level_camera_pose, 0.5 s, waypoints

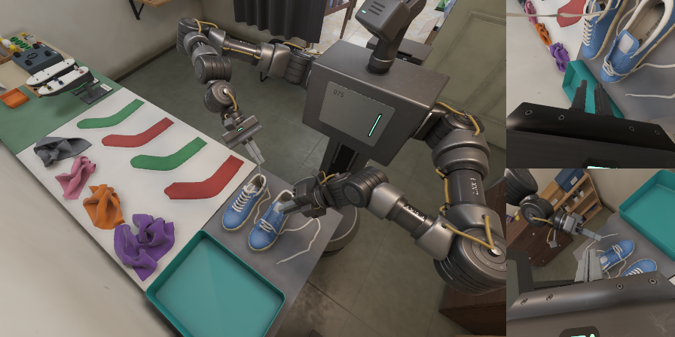R -6 560 412, 51 66 -56, -84 26 -47, 1. L 72 713 319, -73 68 2, 65 71 -26, 16. Base. Camera 920, -4 83 56, 100 4 0
R499640353551566444416526453001 L518678330427568502565571474016 B500500500

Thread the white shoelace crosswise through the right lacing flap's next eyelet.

R488659337548566442414549485000 L504675336411544506524558422016
